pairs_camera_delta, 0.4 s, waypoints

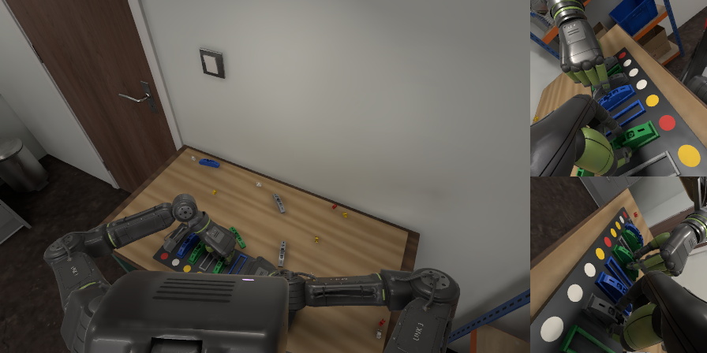R -11 308 847, 14 39 91, -87 -39 30, 4, tips 15 32 124, 16 57 126, 7 45 62, -11 43 56, -22 42 51. L -129 260 890, 3 68 74, -90 -31 32, 4, tips 16 -31 124, 16 -57 125, 7 -45 63, -11 -43 56, -22 -42 51. Base. Camera 883, -1 -67 -74

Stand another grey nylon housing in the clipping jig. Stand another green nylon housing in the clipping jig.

R: position x=+1 y=+1 z=+2 rotation rx=+0.1 ry=+0.0 rz=+0.0 grip=-4 thumb thumb_x=+4 thumb_y=+18 thumb_z=-6 index index_x=+2 index_y=-16 index_z=-7 middle middle_x=+0 middle_y=+0 middle_z=+1 ring ring_x=+0 ring_y=+0 ring_z=+0 little little_x=+1 little_y=-1 little_z=+0 | L: position x=+1 y=+1 z=+1 grip=-4 thumb thumb_x=+2 thumb_y=-17 thumb_z=-5 index index_x=+3 index_y=+16 index_z=-6 middle middle_x=+0 middle_y=+0 middle_z=+0 ring ring_x=+0 ring_y=+0 ring_z=+0 little little_x=+1 little_y=+1 little_z=+1 | base forward=+0 left=+0 turn_left=+0.0
